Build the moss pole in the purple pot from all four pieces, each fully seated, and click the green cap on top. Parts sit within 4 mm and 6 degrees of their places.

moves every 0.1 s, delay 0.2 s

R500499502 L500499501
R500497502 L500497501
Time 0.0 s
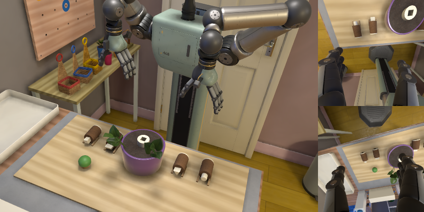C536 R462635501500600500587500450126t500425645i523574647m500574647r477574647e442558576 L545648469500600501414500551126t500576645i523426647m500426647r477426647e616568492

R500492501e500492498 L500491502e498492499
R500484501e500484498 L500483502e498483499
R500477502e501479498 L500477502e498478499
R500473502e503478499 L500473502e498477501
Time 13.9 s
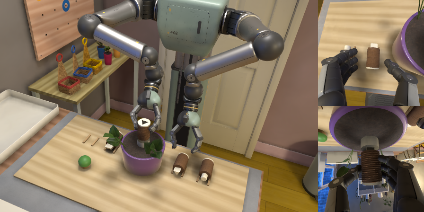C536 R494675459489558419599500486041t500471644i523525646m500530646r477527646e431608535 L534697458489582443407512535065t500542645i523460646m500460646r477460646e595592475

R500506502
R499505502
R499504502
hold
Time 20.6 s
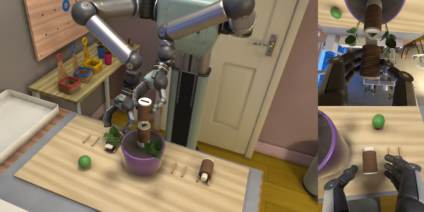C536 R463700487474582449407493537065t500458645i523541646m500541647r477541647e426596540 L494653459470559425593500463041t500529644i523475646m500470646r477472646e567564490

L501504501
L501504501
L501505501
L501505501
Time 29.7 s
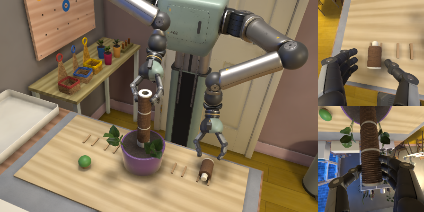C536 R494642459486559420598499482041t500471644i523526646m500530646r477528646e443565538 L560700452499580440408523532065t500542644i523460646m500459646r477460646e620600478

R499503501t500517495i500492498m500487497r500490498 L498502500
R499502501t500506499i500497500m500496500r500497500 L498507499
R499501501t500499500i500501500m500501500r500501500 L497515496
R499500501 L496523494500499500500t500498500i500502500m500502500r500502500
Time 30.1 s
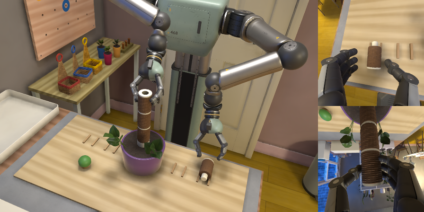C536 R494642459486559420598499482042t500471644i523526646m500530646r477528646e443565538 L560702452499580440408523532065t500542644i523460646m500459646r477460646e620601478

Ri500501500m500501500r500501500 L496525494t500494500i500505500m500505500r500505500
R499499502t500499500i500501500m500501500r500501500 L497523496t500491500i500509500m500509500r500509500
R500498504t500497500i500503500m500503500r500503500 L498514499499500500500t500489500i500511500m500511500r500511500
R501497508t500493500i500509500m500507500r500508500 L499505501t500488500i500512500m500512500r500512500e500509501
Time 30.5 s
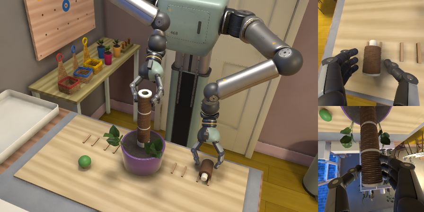C536 R493642459486559421598499482046t500469644i523528646m500532647r477530646e443565538 L558712449499580440408523531058t500539644i523463646m500463646r477463646e617607477

R503497515t500489500i500512500m500510500r500510500 L500501501t500495500i500502500m500503500r500502500
R504496522t500498501i500503501m500501500r500501500 Lt500496500i500501500m500502500r500501500
R504495527t500497501i500502501m500501500r500502500e510485504 Lt500488497i500503499m500506499r500505499
R503495528t500496501i500503501m500502500r500503500e510482506 L499499501t500479493i500509498m500512497r500511497
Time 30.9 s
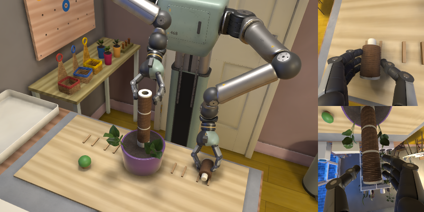C536 R495641465486559421598499482060t500462644i523537646m500540647r477537646e444563539 L558714448500580439408523531045t500531645i523471646m500469647r477470647e617610478

R495496525t500494500i500506500m500505500r500506500 Lt500479493i500510498m500513497r500511497
R484498520m500504500 Lt500477492i500512497m500518495r500515496
R470499518 L499495501m500518496
R459499519t500498500 L499488502
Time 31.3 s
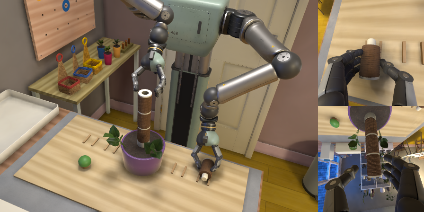C536 R492640475486559420598499482066t500458645i523541647m500542647r477540647e443557543 L558714448499580439408523531041t500528644i523474646m500469647r477471646e617610478

R453499520502501500500r500501500e450511540 L498472502501497502500i500510498r500514497
R453501520503501499500e451515546 L499456502502494506500
R454506519506502498500 L500444501504486513500
R454514517510503497500 L501437501506478520500
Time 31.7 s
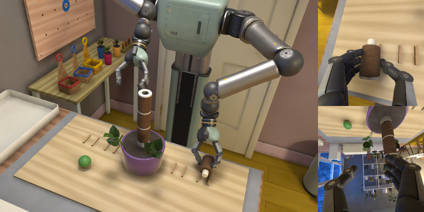C536 R473640482485561422598499481068t500457645i523542647m500542647r477542646e422562559 L558703448499580441406518527041t500528644i523474646m500470647r477472646e621604478

R455528509513503497500 L501434501507473525500
R457540498514503497500 L500433500508471528500e531467518
R464549483515504496500e493524495 L495433500509469529500e526463518
R473552471514504496500e504519474 L488433502509469530500e517467517
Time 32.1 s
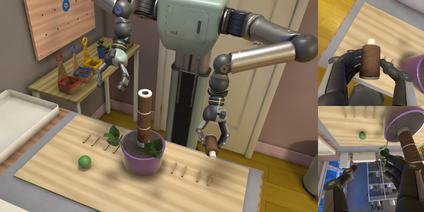C536 R453652486485574435597499477068t500457645i523542647m500542647r477542646e408575574 L558675449490584447402483490041t500528644i523474646m500470647r477472646e634591485

R480553464514503497500e513519460 L475433505509469530500e502465511
R484553462514503497500e519520453 L463433507509469529500e488464505
R485552461514504496500e525523450 L455433509509470529500e479460505
R485551461514504496500e530527449 L451435510509470529500e475462505
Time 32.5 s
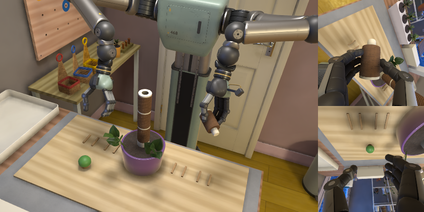C536 R443676471487588454596499471068t500457645i523542647m500542647r477542646e412583560 L548646450476584451434449445041t500528644i523474646m500470647r477472646e636575490

R487547464513503496500e535529451 L451441511508470529500e471469502
R489540468511503497500 L451449511508469529500
R493527478507502498500 L451466511509469530500
R497514488504501499500 L451482511509469530500
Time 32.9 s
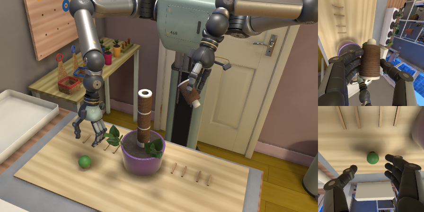C536 R437697455491596473594500466068t500457645i523542647m500542647r477542646e426595539 L526621454465577447490441420041t500528644i523474646m500470647r477472646e624561491

R499504496 L452493512508470530500e456486498
L455498511508470529500e454483502
L462499510508470529500e454487504
L469500508508470529500e456487507
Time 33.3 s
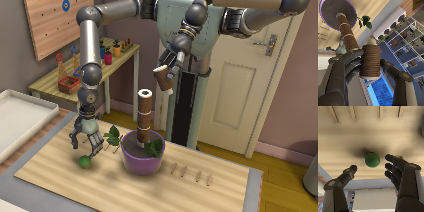C536 R436701452492597477594500465068t500457645i523542647m500542647r477542646e431599535 L505616458459568439550461423041t500528644i523474646m500470647r477472646e605554491

L479499505507473526500e463485512
L487499504506478522500e471486513
R501499501 L494499503504487514500e484493507
L499499502502494507500
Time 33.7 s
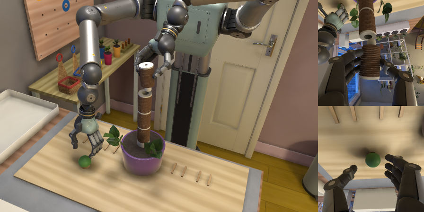C536 R436701452492597477594500465068t500457645i523542647m500542647r477542646e431599535 L494616460461560430585494448041t500528644i523474646m500470647r477472646e588547495

hold
hold
hold
L501499501
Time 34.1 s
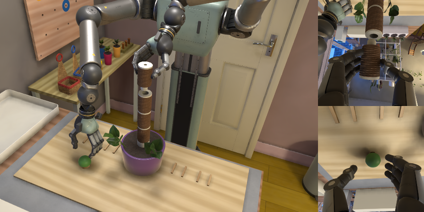C536 R436701452492597477594500465068t500457645i523542647m500542647r477542646e431599535 L493616460462559429588500453041t500528644i523474646m500470647r477472646e587547496

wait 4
L502499501
R502499500 L503499501
hold
hold
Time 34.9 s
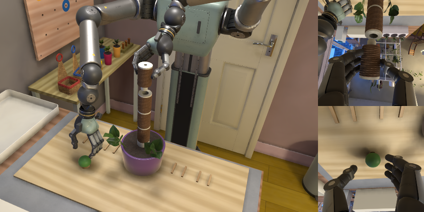C536 R436701452492597477594500465068t500457645i523542647m500542647r477542646e431599535 L494616460462559429588500453041t500528644i523474646m500470647r477472646e587547496

hold
hold
L501501500
L502502500500500499500
L503503499
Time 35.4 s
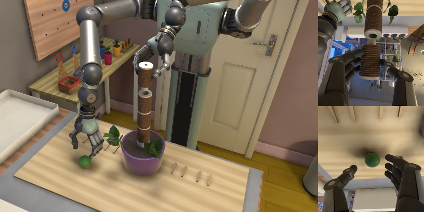C536 R436701452492597477594500465068t500457645i523542647m500542647r477542646e431599535 L494616460462559429588500453041t500528644i523474646m500470647r477472646e587547496

L502504500
L502505500
L501504501500500499500
L501504501
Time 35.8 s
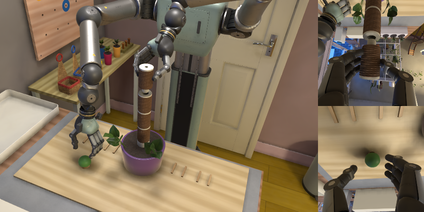C536 R436701452492597477594500465068t500457645i523542647m500542647r477542646e431599535 L494618459462559429588500453041t500528644i523474646m500470647r477472646e587548495

L501505501
L501505501
L501504501
L502506501
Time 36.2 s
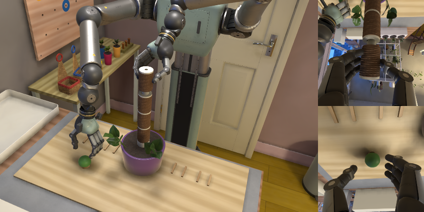C536 R436701452492597477594500465068t500457645i523542647m500542647r477542646e431599535 L494621459463559429588499453041t500528644i523474646m500470647r477472646e586549494

R501499501 L502507501
L501507501
L501507500
L502507500
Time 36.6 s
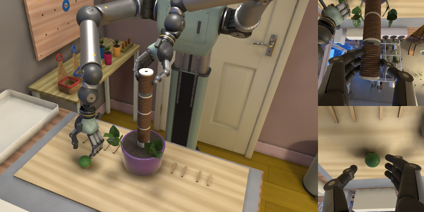C536 R436701452492597477594500465068t500457645i523542647m500542647r477542646e431599535 L494622459463559429588499453041t500528644i523474646m500470647r477472646e585550494

L502506501
L502506501
L501505501
hold
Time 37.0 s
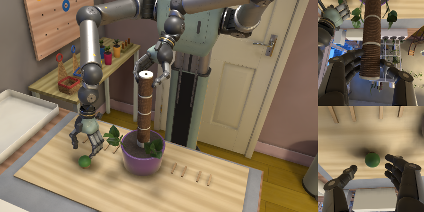C536 R436701452492597477594500465068t500457645i523542647m500542647r477542646e431599535 L494625459463559429588499453041t500528644i523474646m500470647r477472646e585551493

hold
L502504500
hold
Lt500483495i500508498m500513497r500510498
R501502499 L502503500t500494499i500503499m500505499r500504499
R501505498 L502502500t500501500i500499500m500499500r500499500
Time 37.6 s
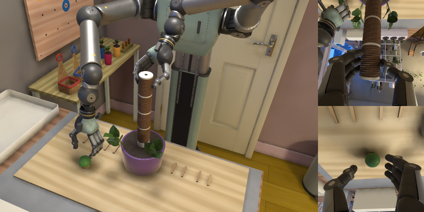C536 R436701452492597477594500465068t500457645i523542647m500542647r477542646e431599535 L494625459462559429588500453041t500528644i523474646m500470647r477472646e585551493

R500513495501501500500 L501501500
R499519492t500502500i500498500m500498500r500498500 Li500499500m500499500r500499500
R499521493t500505500i500495500m500495500r500495500 L502500501500500500500t500501500i500499500m500499500r500499500
R499518496t500509500i500491500m500491500r500491500 Lt500502500i500497500m500497500r500497500
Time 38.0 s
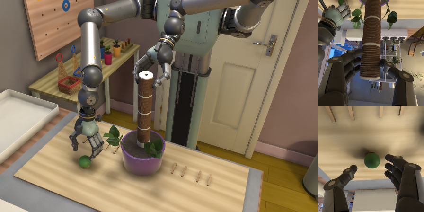C536 R436706450492597478593500464068t500457645i523542647m500542647r477542646e435604532 L494625459463559429588499453045t500531644i523473646m500468647r477470646e585551493

R500511498t500511500i500489500m500489500r500489500 L502498504t500507500i500491500m500493500r500493500
R500504500t500512500i500488500m500488500r500488500 L503498507t500511500i500486500m500491500r500490500e500497503
Rt500512500i500488500m500488500r500488500 L507497514i500489501m500493500e500489509
Rt500502500i500488500m500499500r500488500 L511496520t500507501m500497500e500483515
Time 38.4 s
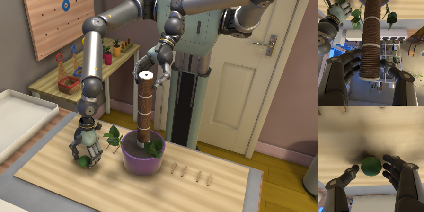C536 R435713447492597478593500464051t500464645i523533647m500533647r477533647e438608530 L495625460463560429588499453052t500534644i523468646m500464647r477466647e585550494

Rt500508498i500498499m500494498r500499499 L513495524e501485513
Rt500517494i500497498m500489497r500497498 L515496523e504495504
Rt500522493i500496498m500486497r500497498 L520497515
Rt500517495i500495498m500487497r500497499 L526498504
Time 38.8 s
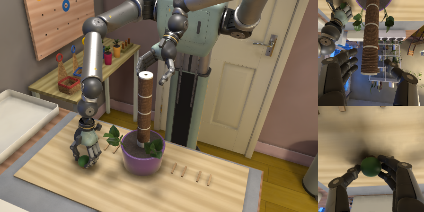C536 R435713448492597478593500464046t500468645i523525647m500532647r477523646e438608530 L499624468462559429588499453065t500542645i523459647m500459647r477460646e586544499

Rt500518495i500493498m500484497r500496499 L536499494
Rt500520494i500491498m500482496r500495499 L545499486
Rt500521493i500491497r500494498 L550499482
R502498501t500523493i500488497m500479495r500492498 L551500480e567521497
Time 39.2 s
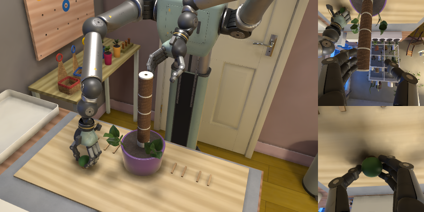C536 R435713448492597478593500464045t500471644i523526646m500533647r477523645e438608530 L512623468463559429588499453065t500542645i523459647m500459647r477460646e602546497

R501495501 L550500477
R501488501 L548499475
R500472502 L546500473
R500456502e495472504 L543499473501499500500e556538513
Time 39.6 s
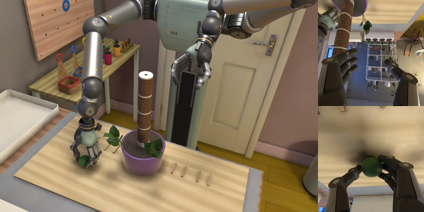C536 R436712447491597478593500464044t500471644i523525646m500533647r477522645e437607530 L534623459462559429588499453065t500542645i523459647m500459647r477460646e632558497

R501443505e493463507 L534499480e539528514
R504437510e491462511 L523499487
R505434516e490460515 L511498494
R506433520
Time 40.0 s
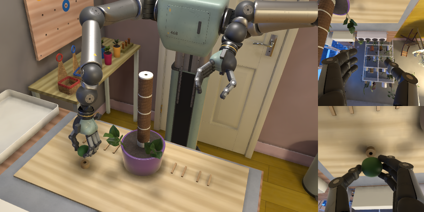C536 R436692448491597478593500464044t500471644i523525646m500533647r477522645e432592535 L551623448463560429588500453065t500542645i523459647m500459647r477460646e651571503

R507434523501498500500 L499499501
R508433523501497500500
R511434520501496500500e500464519
R516432516500496499500e509459516
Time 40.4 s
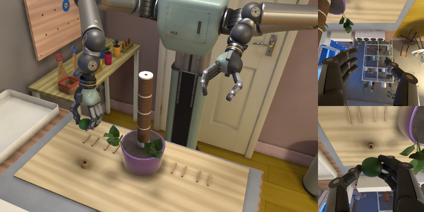C536 R439663457491597477594501466044t500471644i523525646m500533647r477522645e427575545 L552623447463560429588500453065t500542645i523459647m500459647r477460646e652572504

R526434509500496499500e522456509
R535433502501495500500e535455502
R544432496501495500500e546456498
R549435494500496500500e552461496
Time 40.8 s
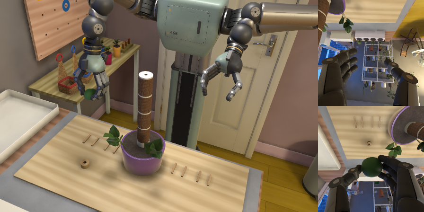C536 R448634463493597476596500472044t500471644i523525646m500533647r477522645e435555551 L552623447463560429588500453065t500542645i523459647m500459647r477460646e652572504

R551442494500496500500e555467497
R550451495500495500500e554475495
R547468495500495500500e544487492
R543484495500495500500e533497490
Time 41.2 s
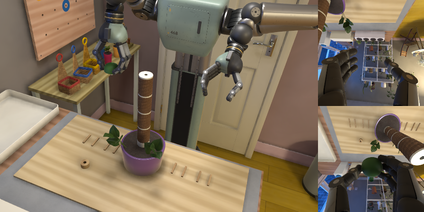C536 R470607460494597477598501479044t500471644i523525646m500533647r477522645e458540550 L553623446463560429589500453065t500542645i523459647m500459647r477460646e652572504

R536495496500496499500e524501490
R529499498500496499500e519502492
R520500499500496500500
R513500501499497500500
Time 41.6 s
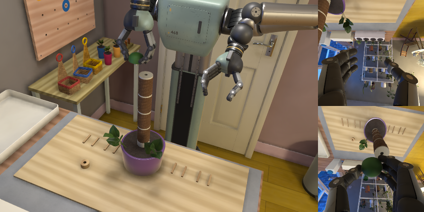C536 R488601458496597477599500486044t500471644i523525646m500533647r477522645e470539547 L553623446463560429588500453065t500542645i523459647m500459647r477460646e652572504

R507499502
R502499502500499499500
hold
hold
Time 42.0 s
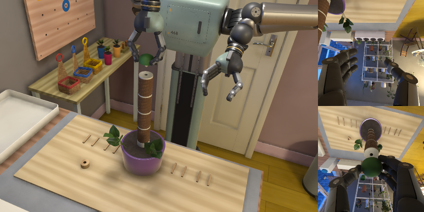C536 R494601457497597476599500489044t500471644i523525646m500533647r477522645e471539547 L553623447463560429588500453065t500542645i523459647m500459647r477460646e652572504

hold
hold
hold
hold
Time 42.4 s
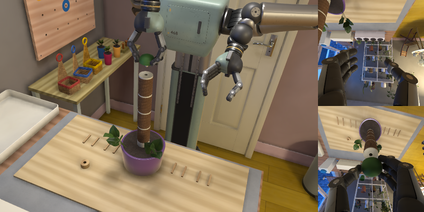C536 R494601457498597477599500490044t500471644i523525646m500533647r477522645e471539546 L553623447463560429588500453065t500542645i523459647m500459647r477460646e652572504

L499499502
R497500503 L497499503
hold
hold
hold
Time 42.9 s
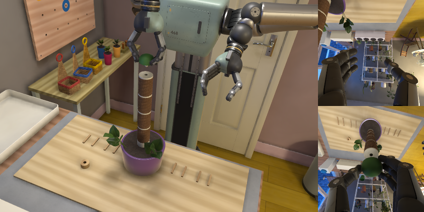C536 R493601457498597476599500490044t500471644i523525646m500533647r477522645e471539547 L552623447463560429589500453065t500542645i523459647m500459647r477460646e651571503

Ri500489497m500478494
hold
R499502502
R499506502501500499500
R499509503
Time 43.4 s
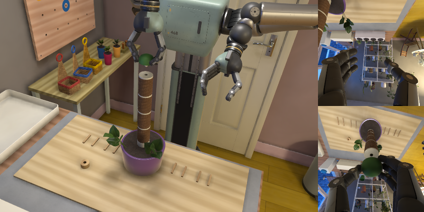C536 R493601457498597476599500490044t500471644i523525646m500533647r477522645e470539547 L552623447463560429588500453065t500542645i523459647m500459647r477460646e651571503

R499508502501500498500
R499507502502500498500
R499507503
R500507503501500499500
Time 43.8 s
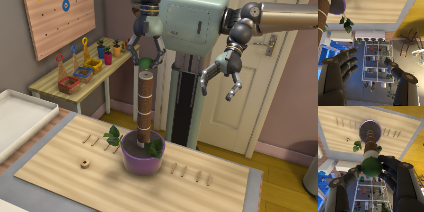C536 R493605457500598478599498490044t500471644i523525646m500533647r477522645e469541545 L552623447463560429588500453065t500542645i523459647m500459647r477460646e651571503

R499506503
R499505502
R499504502
R500503502
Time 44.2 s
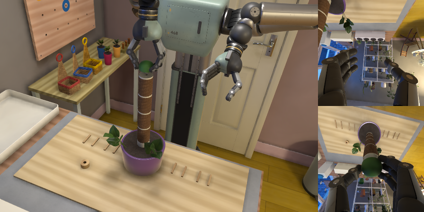C536 R493608458501598480599497490044t500471644i523525646m500533647r477522645e467542544 L552623447463560429588500453065t500542645i523459647m500459647r477460646e651571503

R500503502
hold
R499501502
R499502502
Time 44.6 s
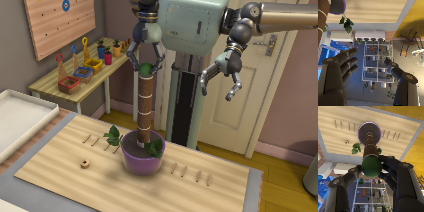C536 R493610458501598480599497490044t500471644i523525646m500533647r477522645e466543544 L552623447463560429588500453065t500542645i523459647m500459647r477460646e651571503

R499503503
R499503502
R500503502
R500503502
